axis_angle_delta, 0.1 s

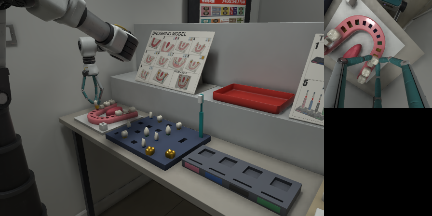R 544 20 63, 0 0 -100, 21 98 0, 18, tips 0 -26 200, 8 5 199, -9 5 199. Base. Camera -445 -721 466, 88 32 -36, 33 -94 -3

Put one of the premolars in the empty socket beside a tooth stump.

position: 0.1 0.0 -0.3; rotation: 0.00 0.01 1.00 0.1; gripper: 0.3; thumb: 0.0 0.7 -0.1; index: -0.5 -0.4 -0.2; middle: 0.5 -0.6 -0.3
base: 0.0 0.0 0.0
